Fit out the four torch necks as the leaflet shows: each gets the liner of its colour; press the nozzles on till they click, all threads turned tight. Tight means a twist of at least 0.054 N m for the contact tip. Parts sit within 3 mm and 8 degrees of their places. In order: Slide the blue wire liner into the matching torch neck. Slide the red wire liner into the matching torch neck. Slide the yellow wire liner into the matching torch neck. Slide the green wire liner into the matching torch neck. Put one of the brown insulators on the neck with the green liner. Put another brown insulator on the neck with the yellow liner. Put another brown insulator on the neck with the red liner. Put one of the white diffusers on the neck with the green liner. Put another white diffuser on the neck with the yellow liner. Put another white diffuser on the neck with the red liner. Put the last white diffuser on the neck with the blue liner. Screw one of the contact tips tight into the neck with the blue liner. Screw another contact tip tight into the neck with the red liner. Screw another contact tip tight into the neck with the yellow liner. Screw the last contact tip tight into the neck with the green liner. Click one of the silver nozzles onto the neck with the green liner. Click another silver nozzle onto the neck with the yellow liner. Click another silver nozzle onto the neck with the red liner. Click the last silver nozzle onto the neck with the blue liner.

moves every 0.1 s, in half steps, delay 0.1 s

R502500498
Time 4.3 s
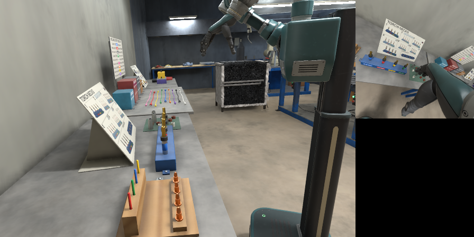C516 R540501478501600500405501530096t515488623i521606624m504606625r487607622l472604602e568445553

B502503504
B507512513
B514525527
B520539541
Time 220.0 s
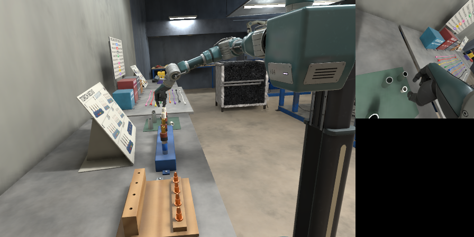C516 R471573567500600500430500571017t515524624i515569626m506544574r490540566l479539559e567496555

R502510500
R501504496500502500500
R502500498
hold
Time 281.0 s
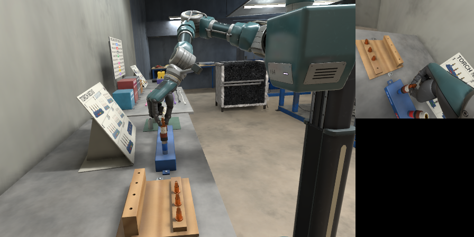C516 R486555428501600500416501445000t514536624i518558625m506543572r490540564l479539558e517469515

R503500496502594500500t507526489m500500497r500500497e461504428
R501500496500608500500t509526489m500500497r500500497l500500498
R500500498502612500500m500500497r500500497l500500498
R502500498502614500500t511527488m500500497l500501498e465508402
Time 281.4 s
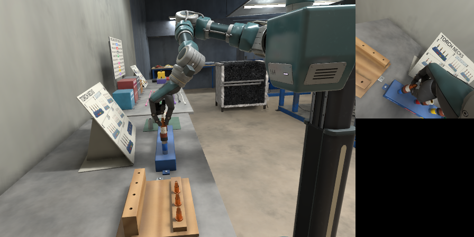C516 R486555427501600500400501501000t510537624i518556625m507543569r490540561l479539555e510471503

R503500496502614500500m500500497r500501497l500501498e473502401
R503500496502614500500
R503500496502614500500t512527488m500501498l500501498e486512427
R503500496500614498500
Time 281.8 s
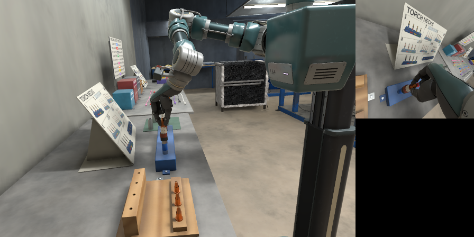C516 R486555427501600500430501571000t511537623i518557625m507543565r490541557l479540552e504472484

R501498496500614498500m500501498r500501499l500501499e492520455
R501500496500614498500
R501500496500614500500
R501500496500614500500t513526488r499502499
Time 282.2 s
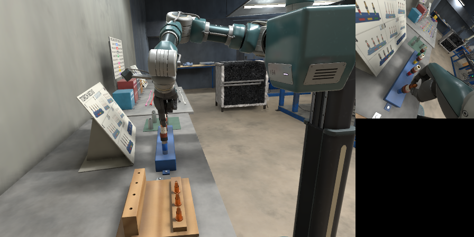C516 R486555428501600500500500600000t511537623i518557625m507545563r490542556l478541551e503477475

R501500496498614500500
R501498496498608500500
R499498496498592500500
R499498496498574500500
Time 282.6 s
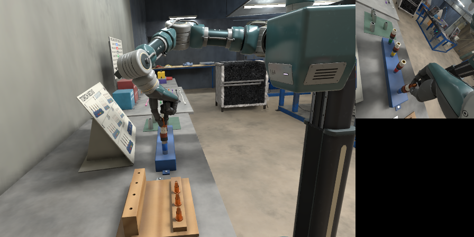C516 R486555428501600501570499572000t514538623i518558625m507545563r490543556l478541551e502483476

R499498496498556500500e501502520
R501498496498540500500
hold
R501498496498508502500t514525488i503475488
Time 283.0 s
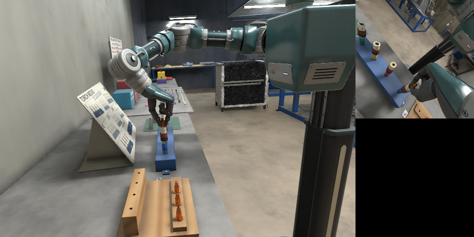C516 R486555428502600501592498538000t512538623i518558625m507545563r490543556l478541551e502484480

hold
hold
Rt513521491i503480491
R501496494t505508498i501492498
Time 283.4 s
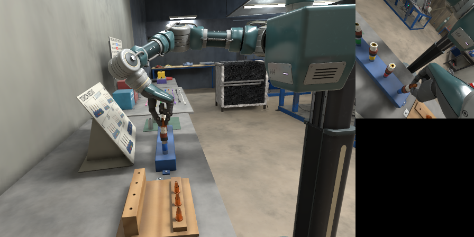C516 R486555428501600501593498535000t512538623i517558625m507545563r490543556l478541551e502484481

R501494494t500499500i499500500
R501492496i499501500
R501484496t500498500i499501500
R501474496t500498500i500501499
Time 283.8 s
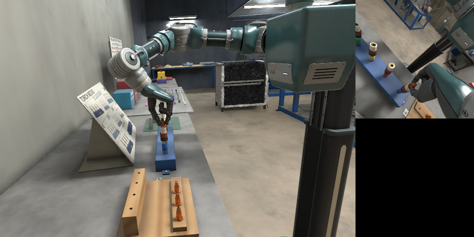C516 R486554428501600501594499535002t512536624i517561626m507545563r490543556l478541551e502484481

R503460494500494500500t501494500i500503499m500500501r500499501l500500501
R504452486500486500500t502494500i499504499m500499505r500498504l500499504
R510460467500466500500i498503500m500500506l500499503
R515474450500448500500t502497501m500500506r500499506l501498505
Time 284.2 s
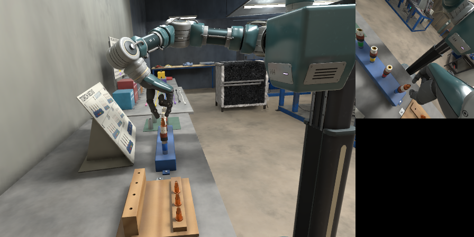C516 R486546426501600500591499541009t513530624i516565625m507544566r490542558l478541553e502480480

R519490436502430500500m500500505l501500503e501486415
R519498432502420502500m500499505r500500504l500501503e509470404
R519506436502416502500l500500502e514472413
R518510442500414500500r500500502e511490431
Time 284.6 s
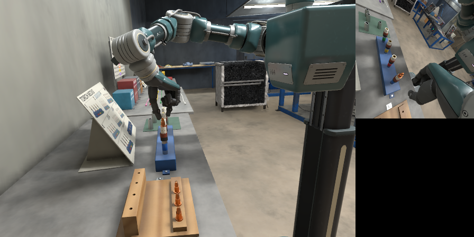C516 R489544414500600501561499579011t515528624i515565625m507543573r490541564l478541557e503476465

R515518450500414500500e500530452
R515522452500414500500l501500501e494558469
R512528455500416502500r500499501e495554477
R512530457500416502500l501499501e498544484
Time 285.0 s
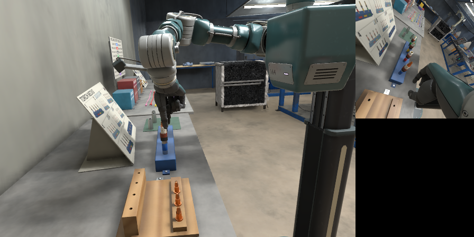C516 R492548403501600501506499600011t515528625i515565625m507543574r490541565l478540559e504480455

R514534459500416502500e498542486
R513536461500414500500e497544496
R511538463500414500500e495544505
R511540465500414502500e494548513
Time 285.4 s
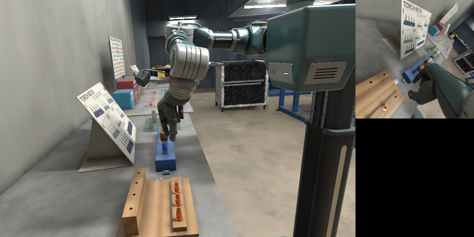C516 R494555395500600500449500586011t515528625i515565625m507543574r490540566l479539560e503488452

R511542465500416502500
R511546465500416502500
R509546463500416500500
R511554461500416500500
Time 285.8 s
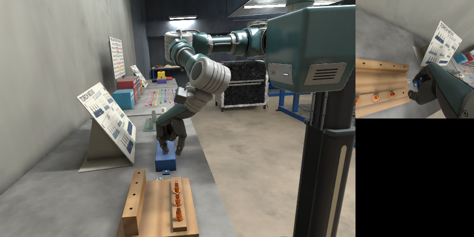C516 R495564388500600500410500544011t515528625i515565625m507543574r490540566l479539560e502494454

R511554465500426500500
R510552469500440500500e499560524
R507542481498462500500
R503532492498482500500
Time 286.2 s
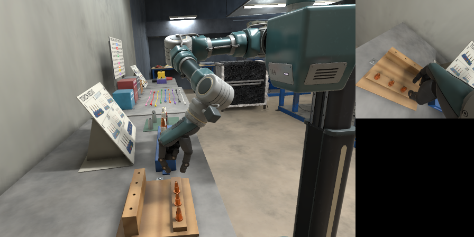C516 R497574381500600501400500497011t515528625i515565625m507543574r490540566l479539560e502497457

R500516498
R502508498
R502504500500500500500
hold
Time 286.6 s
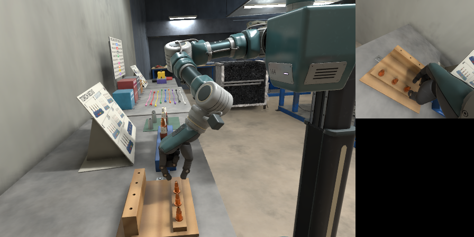C516 R497577381500600500400500492011t515528625i515565625m507543574r490540566l479539560e502502459

hold
hold
hold
hold
hold
R502500500
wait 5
R502508500
R502518502
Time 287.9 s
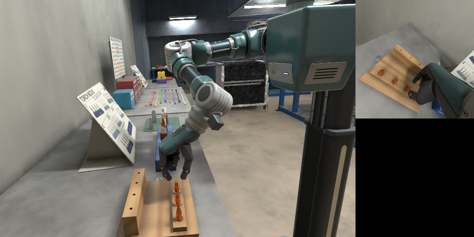C516 R497578381500600500400500492011t515528625i515565625m507543574r490540566l479539560e502502459

R502526502
R502528500
R502528498
R502526498
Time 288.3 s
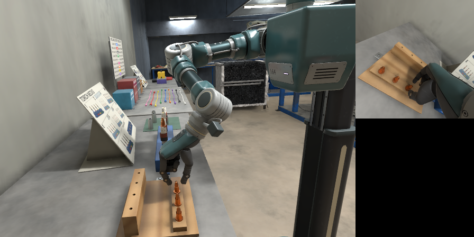C516 R497582381500600500400500492011t515528625i515565625m507543574r490540566l479539560e502505459

R502520500
R502512500
R502506500
R502502498
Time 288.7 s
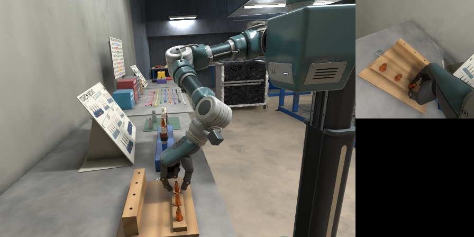C516 R497586381500600500400500492011t515528625i515565625m507543574r490540566l479539560e503507458

hold
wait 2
Rt500506500i500496500
hold
Rt500506500i500496500
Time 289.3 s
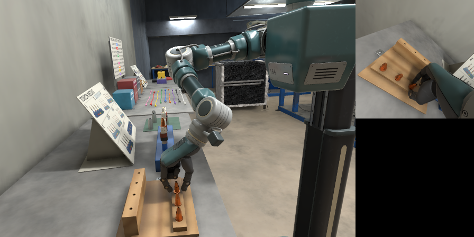C516 R497587381500600500400500492009t515529625i515564625m507543574r490540566l479539560e503508458

Rt500505500i500496500
Rt500505500i500496500
Rt500500499
Rt501504498i501496499l500500499
